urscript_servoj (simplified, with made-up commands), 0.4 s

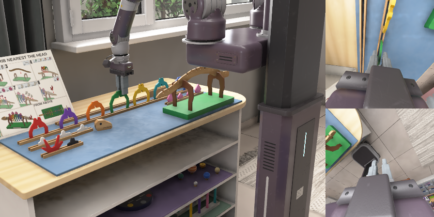R joints 71 -6 46 113 0 27 -43, 145 -440 1008, 0 0 -100, -47 -88 0, 16. L joints -8 64 15 69 1 32 -83, 534 121 833, 0 -1 -100, -100 0 0, 16. Torso joints 778. Base. Camera -695 1147 1280, 66 -68 -31, -72 -69 -2
right: servoj([1.2475, -0.1080, 0.8072, 1.9752, -0.0027, 0.4682, -0.7571])
right: rq_move(210)
left: servoj([-0.1370, 1.1099, 0.2673, 1.2062, 0.0139, 0.5581, -1.4449])
left: rq_move(210)
set_torso([0.778])
set_base([0.000, 0.000, 0.0000])

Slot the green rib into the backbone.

left: servoj([-0.1361, 1.1078, 0.2684, 1.2088, 0.0177, 0.5572, -1.4492])
left: rq_move(254)
set_base([0.000, 0.000, 0.0004])
